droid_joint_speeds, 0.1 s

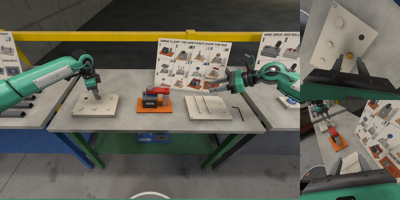R joints 67 73 -67 104 -59 49 -48, 605 -305 981, 35 74 -58, 90 -43 0, 52. L joints 78 46 -79 87 -98 92 151, 654 300 888, 0 0 -100, 94 35 0, 44. Torso joints 582. Base. Head 0 46. Camera 136 -1 1374, 69 0 -72, 0 -100 0

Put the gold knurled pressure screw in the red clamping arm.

[0.00, 0.00, 0.00, 0.00, 0.00, 0.00, 0.00, 0.53, -0.05, -0.02, -0.02, -0.01, -0.03, -0.05, 0.01, 0.60, -0.001, 0.000, 0.000, 0.00, 0.00, 0.00]
